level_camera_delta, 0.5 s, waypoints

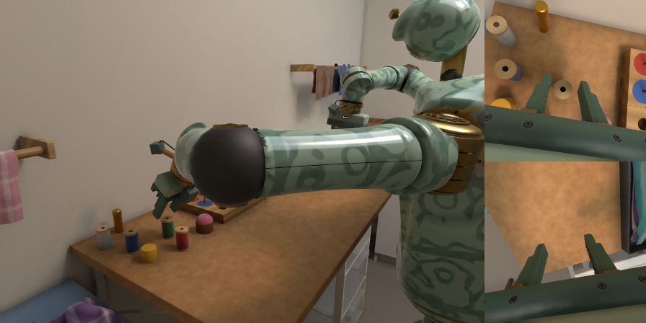R 311 236 988, -11 99 8, -79 -14 60, 55. L -183 307 698, -46 81 36, 62 0 79, 40. Base. Camera 1238, 0 26 96, 100 1 0

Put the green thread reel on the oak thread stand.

R500500500500500500500 L501536500500499499500 B500500500
